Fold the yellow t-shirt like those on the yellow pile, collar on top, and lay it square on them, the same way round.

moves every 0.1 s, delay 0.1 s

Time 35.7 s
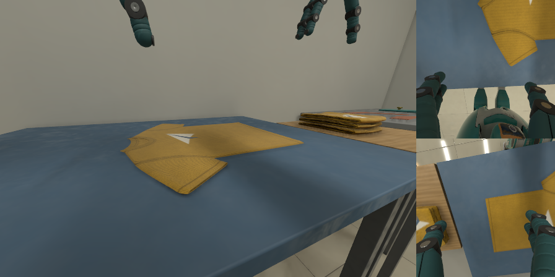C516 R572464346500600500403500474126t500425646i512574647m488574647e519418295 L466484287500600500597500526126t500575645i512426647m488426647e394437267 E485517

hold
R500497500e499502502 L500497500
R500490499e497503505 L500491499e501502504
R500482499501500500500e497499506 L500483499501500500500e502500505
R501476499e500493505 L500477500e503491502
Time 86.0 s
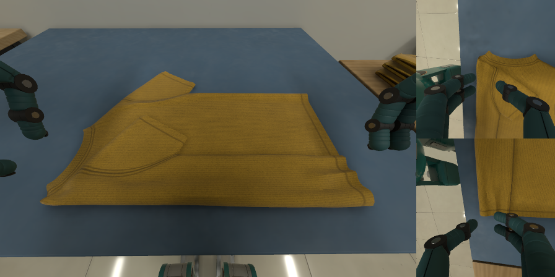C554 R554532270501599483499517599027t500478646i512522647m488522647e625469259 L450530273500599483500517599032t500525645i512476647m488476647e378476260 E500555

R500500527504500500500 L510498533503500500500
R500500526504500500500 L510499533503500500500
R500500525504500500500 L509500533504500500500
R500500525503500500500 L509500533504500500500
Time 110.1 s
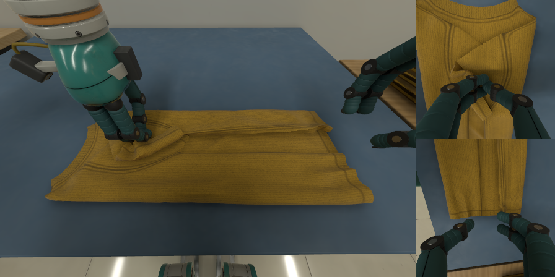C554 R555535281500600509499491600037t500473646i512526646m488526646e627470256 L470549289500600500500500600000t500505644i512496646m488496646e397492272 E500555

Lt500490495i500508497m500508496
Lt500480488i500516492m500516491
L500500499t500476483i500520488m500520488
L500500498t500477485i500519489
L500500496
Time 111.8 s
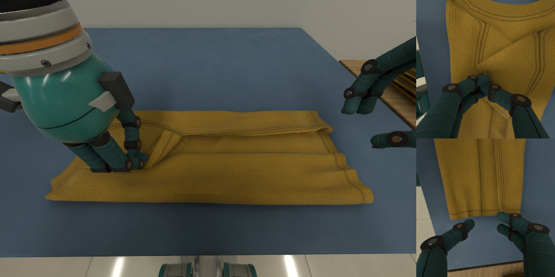C554 R555535281500600509499491600037t500473646i512526646m488526646e627470256 L472549274500600496499504600000t500499642i512499644m488500644e397495270 E500555

L502501488497500500500
L501500488497500500500
L501500488497500500500
L501500488497500500500
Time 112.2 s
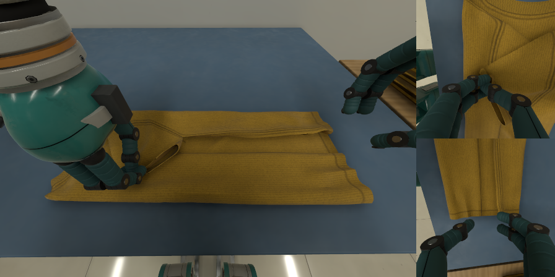C554 R555535281500600509499491600037t500473646i512526646m488526646e627470256 L472549269500600492500508600000t500499642i512499644m488500644e397497269 E500555

L501501489497500500500
L501501490497500500500
L501500491497500500500
L502497491497500500500
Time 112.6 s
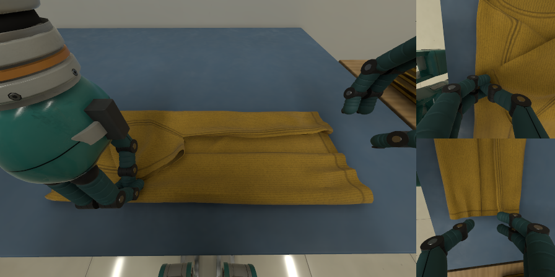C554 R555535281500600509499491600037t500473646i512526646m488526646e627470256 L473550264500599487499513599000t500499642i512499644m488500644e398498268 E500555

L502495491497500500500
L501492493498500500500
L501490495498500500500
L501489498
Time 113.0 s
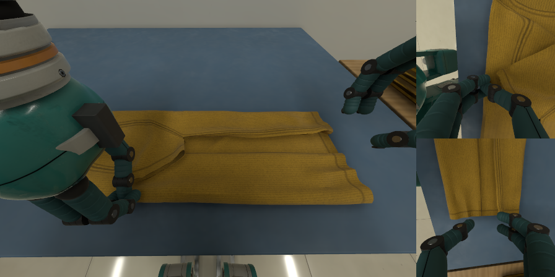C554 R555535281500600509499491600037t500473646i512526646m488526646e627470256 L473547260500599484500516599000t500499642i512499644m488500644e399498269 E500555

L500488499
L500486500e501490506
L500485500t500485490i500513493m500513493e501489507
L500486500t500491494i500508496m500508496e501488507
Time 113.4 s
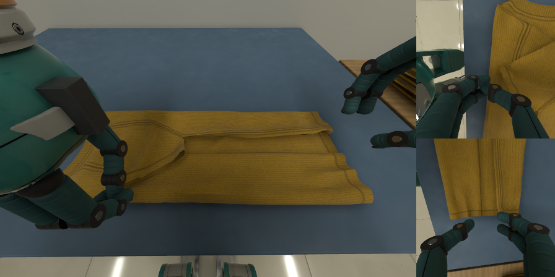C554 R555535281500600509499491600037t500473646i512526646m488526646e627470256 L473541260500599483499517599000t500499642i512499644m488500644e399494272 E500555

L500487500t500497498i500503499m500503499e500486508
L500488500t500502501i500498501m500498501e500485507
L500491500t500505501i500497501m500497501e500487506
L500494500t500504501i500497501m500497501e500491504
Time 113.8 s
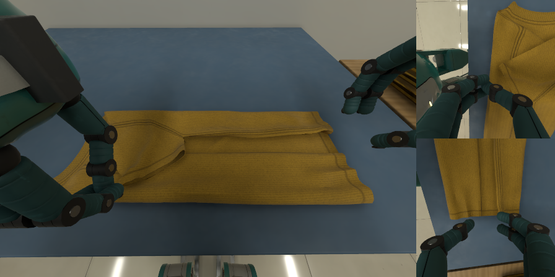C554 R555534281500600509499491600037t500473646i512526646m488526646e627470256 L473535260500599483499517599000t500502643i512497645m488497646e399488275 E500555

L500497500
hold
hold
hold
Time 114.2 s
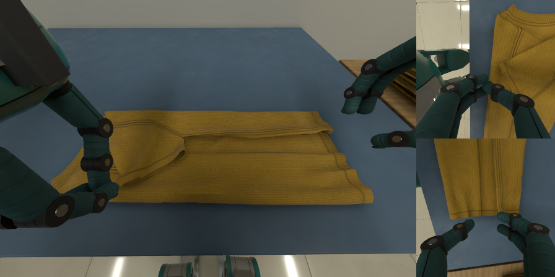C554 R555534281500600509499491600037t500473646i512526646m488526646e627470256 L473534260500599483499517599000t500504643i512496646m488497646e399487275 E500555

B498499500
Lt500502501 B494494500
B488487500
R502500498500500500500 B482480500
B476475500
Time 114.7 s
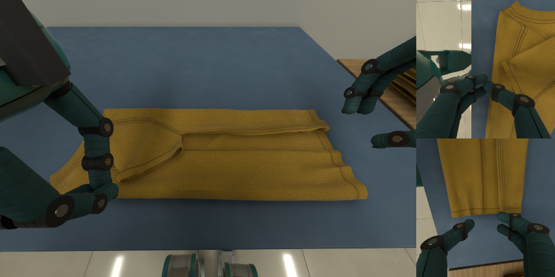C554 R555534281500600509499491600037t500473646i512526646m488526646e629470255 L473534260500598483499517598000t500505643i512495646m488496646e401487274 E500555

R501500499 L502499499 B472470500
Li500501500 B470468500
B469467500
L500500500t500490495i500509496m500508496 B469467500
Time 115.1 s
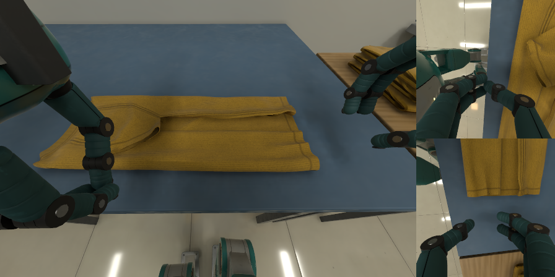C554 R555534281500600509499491600037t500473646i512526646m488526646e629470255 L473534260500599483499517599000t500505643i512495646m488495646e401487274 E500555

Lt500480488i500517491m500516491 B471469500
Lt500485492i500512494m500512494 B474472500
Lt500494497i500506498m500506498 B478476500
Lt500501500i500501500m500501500 B483482500
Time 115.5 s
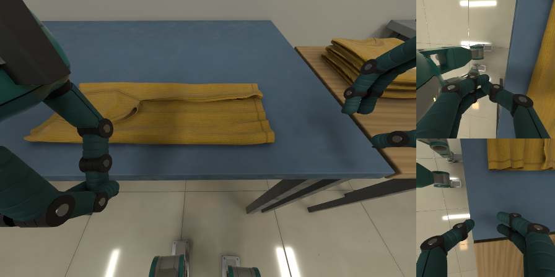C554 R555535281500600509499491600037t500473646i512526646m488526646e628470256 L473534260500599483499517599000t500501642i512498645m488498645e400487275 E500555

Lt500504502i500498501m500498501 B489489500
B496495500
Lt500502501
hold
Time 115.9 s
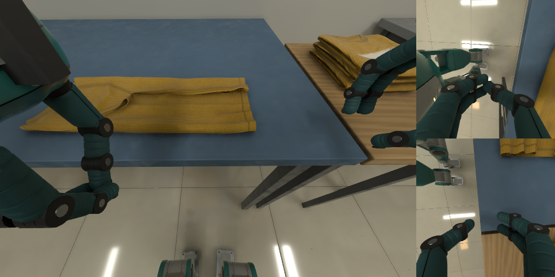C554 R555534281500600509499491600037t500473646i512526646m488526646e627470257 L473534260500599483499517599000t500504643i512496646m488496646e399487276 E500555

hold
hold
R500500500500499500500t500496500i500503500m500503500 L501499502500501500500
R499500501500498500500 L501499506501502500500t500506501i500494501m500494501
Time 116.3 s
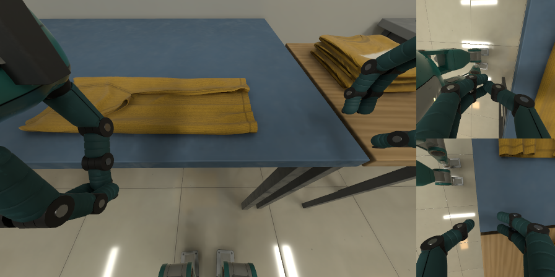C554 R555534281500600509499491600037t500473646i512526646m488527646e627470257 L473534260500599483500517599000t500505643i512496646m488496646e399487276 E500555

R499500501499495500500i500503500m500503500 L501497511502505499500t500518502i500483501m500483502
R498500502499493499500 L502496516502507499500t500525502i500476501m500476501
R497499503499491499500 L504495522503509499500t500521501i500479500m500479500
R496499503498488499500 L505494526504511498500t500512500
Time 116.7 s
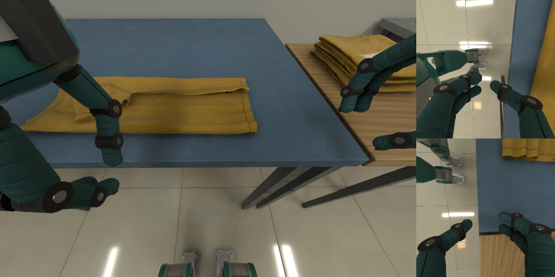C554 R554534282500600508491492599044t500469646i512530646m488530647e626470258 L474533266500599485508515599030t500525645i512478648m488478648e400484277 E500555

R494500504497486499500 L506494530504513498500i500495499m500495499
R493500504497485499500 L507495533504515499500t500501500
R492499505498485500500 L509496534505516499500t500499500
R491500505498484500500 L510497533505516499500
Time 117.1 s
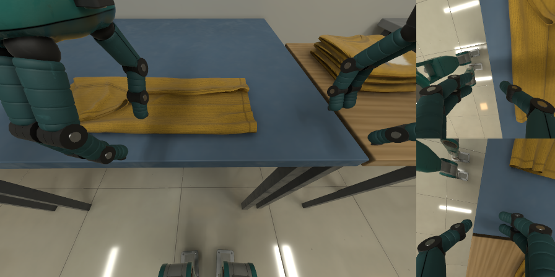C554 R552534283500600504469496595044t500469646i512530646m488530647e623471262 L477530280500600491529508595045t500532645i512470647m488470647e404481280 E500555

R491500505498484499500 L511497531504516499500
R490500505499484500500 L511498530504516499500
R490500505499484500500 L511499529503516499500
R490500505499484500500 L512499527503516499500
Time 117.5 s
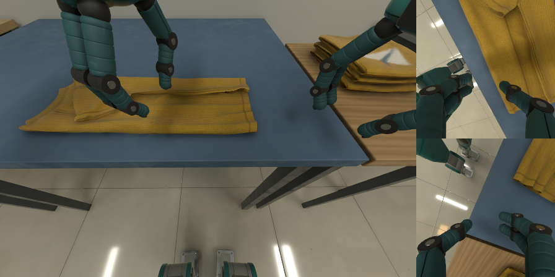C554 R547534285500600501447499585044t500469646i512530646m488530647e619472266 L482529293500600497551502586044t500531645i512470647m488470647e409478284 E500555

R489499506499485500500 L512499526502515500500
R488500506500485500500 L513500525501515500500
R487501506500484500500 L514501523501516500500
R487501506500484500500 L514502522501516500500
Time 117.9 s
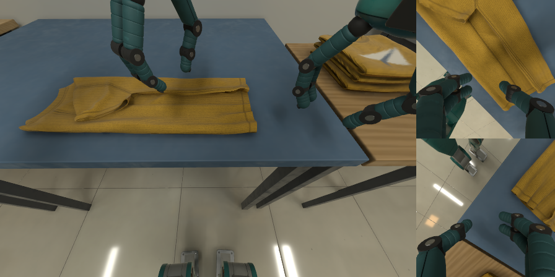C554 R542534288500600500428500570044t500469646i512530646m488530647e614473271 L488529305500600499570501571044t500531645i512470647m488470647e416476287 E500555

R486502506500484500500 L515503522500516500500
R485504506500484500500 L516505521500516499500
R484505506500485500500 L518507520500516499500
R482506506501485500500 L519509520501516500500
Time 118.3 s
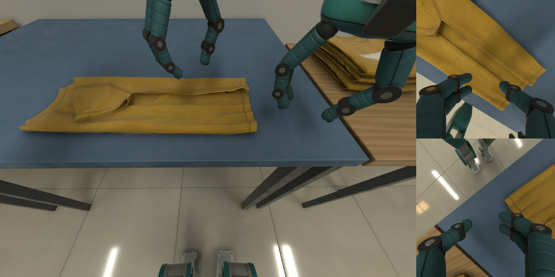C554 R536536290500600500413500550044t500469646i512530646m488530647e608475276 L495531315500600499586500552044t500531645i512470647m488470647e426475290 E500555

R481506507501484500500 L520510519501516500500
R481507507500484500500 L521511518500516500500
R480508507500484501500 L522512517500516499500
R479509507500484501500 L522514516501516499500
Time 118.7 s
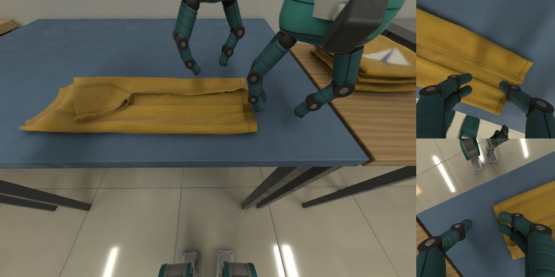C554 R528539293500600500404501528044t500469646i512530646m488530647e600477280 L504535323500600499596501529044t500531645i512470647m488470647e438476291 E500555

R480508507500486500500 L520513514501515500500
R482507507501488500500 L519512511501513500500
R486506505501490500500 L516511508500511500500
R489505504500492500500 L513508506500508500500
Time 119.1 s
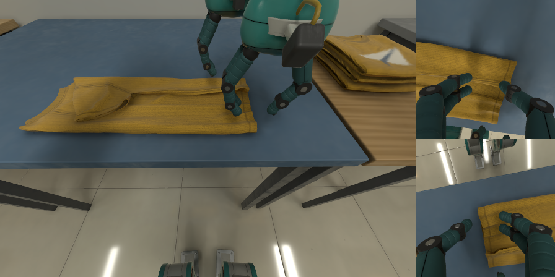C554 R519542297500600500400500507044t500469646i512530646m488530647e592479284 L513541329500600500600500508044t500531645i512470647m488470647e450477290 E500555

R492503503500495500500 L509505504501505499500
R495502502500497500500 L505503503501503499500
hold
hold
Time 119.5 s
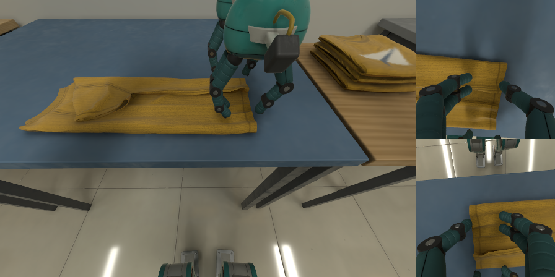C554 R516543298500600500400500500044t500469646i512530646m488530647e589479285 L516543331500600500600500501044t500531645i512470647m488470647e454477290 E500555

L500500500500500500500
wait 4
R500499501
hold
R500500500
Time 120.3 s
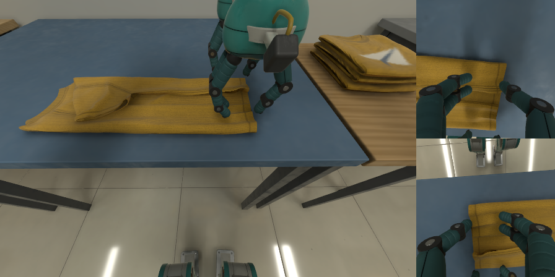C554 R516543298500600500400500500044t500469646i512530646m488530647e589479285 L516543331500600500600500501044t500531645i512470647m488470647e454477290 E500555

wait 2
R500502500 L500502500
R499505500 L500505500
R498508500 L500507500
R497510501e498502500 L499508500
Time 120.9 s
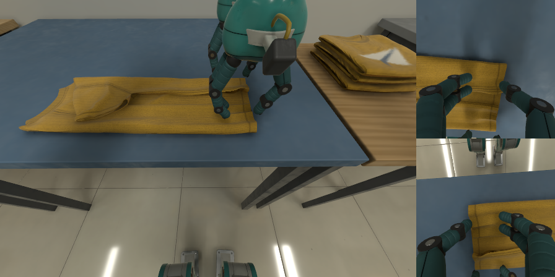C554 R516545298500600500400500500044t500469646i512530646m488530647e589481285 L516545331500600500600500501044t500531645i512470647m488470647e454478289 E500555

R497510501 L499509500
R497510500 L499510500
R497511499 L500510499
R498511500 L500509499
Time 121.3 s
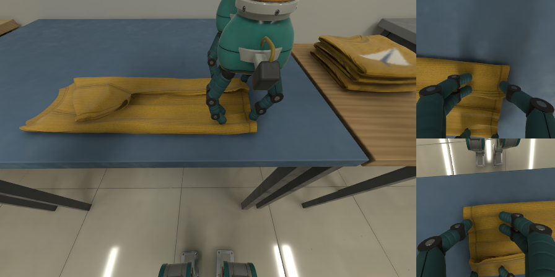C554 R515550298501600500400501500044t500469646i512530646m488530647e587482285 L516549331500600500600500501044t500531645i512470647m488470647e454480289 E500555

R498508501 L499507500
R498506500 L499505501
R499503500 L500503500
hold
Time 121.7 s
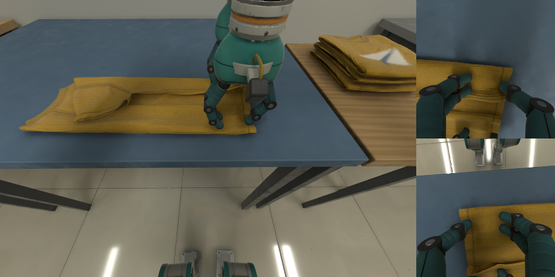C554 R514553298500600500400500500044t500469645i512529646m488530646e586484284 L515551331500600500600500501044t500531645i512470646m488470647e455481288 E500555

L500501500
hold
Rt500504500i500497500m500496500 Lt500496500i500504500m500504500
R500502500t500505500i500496500m500495500 L500502500t500495500i500505500m500505500
R500503500t500505500i500496500 L500503500
